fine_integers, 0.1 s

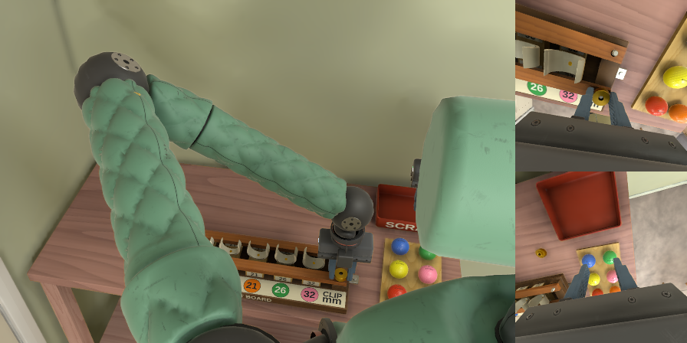R 669 -214 143, 0 0 -100, -26 -97 0, 44. L 556 4 63, 0 0 -100, -20 -98 0, 28. Base. Camera -149 223 1022, 74 -4 -67, -6 -100 -1
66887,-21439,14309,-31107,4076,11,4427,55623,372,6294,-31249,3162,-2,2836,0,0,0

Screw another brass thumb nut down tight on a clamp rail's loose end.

66902,-21412,14278,-31113,4077,10,4427,55476,425,6287,-29506,10756,17,1888,0,2,3
